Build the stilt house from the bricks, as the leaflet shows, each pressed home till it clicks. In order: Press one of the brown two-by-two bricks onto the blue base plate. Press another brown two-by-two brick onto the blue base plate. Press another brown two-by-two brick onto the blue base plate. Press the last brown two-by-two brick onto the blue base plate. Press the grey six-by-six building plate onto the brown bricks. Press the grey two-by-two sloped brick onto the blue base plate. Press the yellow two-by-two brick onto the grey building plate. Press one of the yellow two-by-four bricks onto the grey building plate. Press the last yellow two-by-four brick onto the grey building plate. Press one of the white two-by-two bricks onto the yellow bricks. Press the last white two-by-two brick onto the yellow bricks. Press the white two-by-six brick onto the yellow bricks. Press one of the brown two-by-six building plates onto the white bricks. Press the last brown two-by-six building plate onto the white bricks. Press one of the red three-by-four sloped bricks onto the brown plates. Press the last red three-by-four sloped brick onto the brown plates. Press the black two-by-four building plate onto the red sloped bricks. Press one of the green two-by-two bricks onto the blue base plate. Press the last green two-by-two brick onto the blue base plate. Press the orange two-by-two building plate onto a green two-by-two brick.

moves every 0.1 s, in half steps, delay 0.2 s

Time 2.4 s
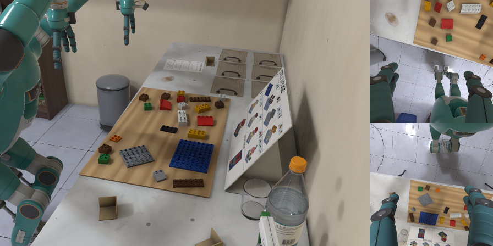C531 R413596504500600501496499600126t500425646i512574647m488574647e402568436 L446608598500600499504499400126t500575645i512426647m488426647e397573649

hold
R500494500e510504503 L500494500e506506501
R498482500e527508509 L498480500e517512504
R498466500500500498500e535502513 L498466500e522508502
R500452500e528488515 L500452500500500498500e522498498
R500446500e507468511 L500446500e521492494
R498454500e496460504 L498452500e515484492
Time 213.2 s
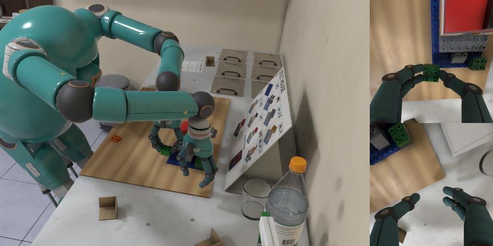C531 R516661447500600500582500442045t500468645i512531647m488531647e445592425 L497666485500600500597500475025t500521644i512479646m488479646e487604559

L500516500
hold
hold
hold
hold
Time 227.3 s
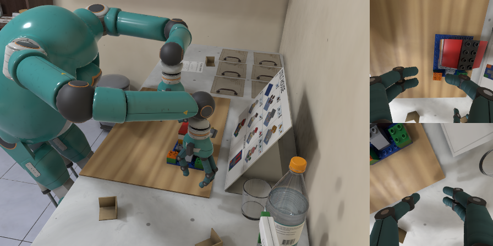C531 R516661447500600500582500442045t500468645i512531647m488531647e445592425 L493645512501600498597499476046t500532629i512469631m488469631e497594587

L488478599
L491494579
L493512546
L497520517502500502500
L500516502
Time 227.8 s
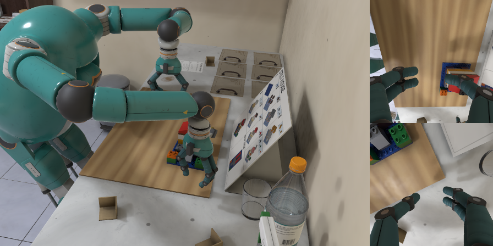C531 R516661447500600500582500442045t500468645i512531647m488531647e445592425 L490640534501600499597499476046t500532629i512469631m488469631e498593609

hold
L500502500
hold
hold
hold
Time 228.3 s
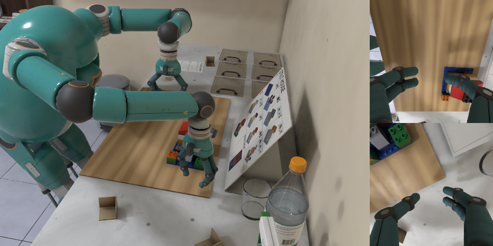C531 R516661447500600500582500442045t500468645i512531647m488531647e445592425 L490642535500600500597500476046t500532629i512469631m488469631e498594609

hold
hold
hold
hold
hold
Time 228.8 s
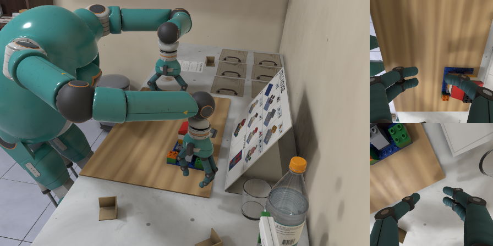C531 R516661447500600500582500442045t500468645i512531647m488531647e445592425 L490643535500600500597500476046t500532629i512469631m488469631e498594609

done
